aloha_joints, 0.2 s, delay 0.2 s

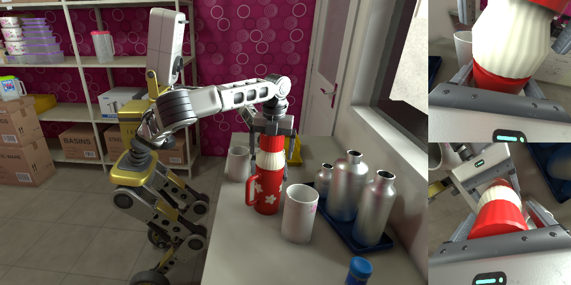R joints -37 131 48 92 -58 92 -42, 440 -302 953, 0 0 -100, 96 -29 0, 104. L joints 97 -15 -120 57 -137 -32 62, 439 -313 874, -11 -98 -16, -99 11 0, 88. Torso joints 230. Base. Camera 296 -1010 1340, -4 90 -44, 100 3 -2
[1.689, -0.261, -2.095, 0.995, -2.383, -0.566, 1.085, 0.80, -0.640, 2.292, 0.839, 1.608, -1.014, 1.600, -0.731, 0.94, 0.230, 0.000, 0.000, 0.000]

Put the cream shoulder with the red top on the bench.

[1.692, -0.260, -2.095, 0.997, -2.381, -0.567, 1.090, 0.71, -0.639, 2.291, 0.839, 1.611, -1.015, 1.600, -0.735, 0.71, 0.230, 0.000, 0.000, 0.000]
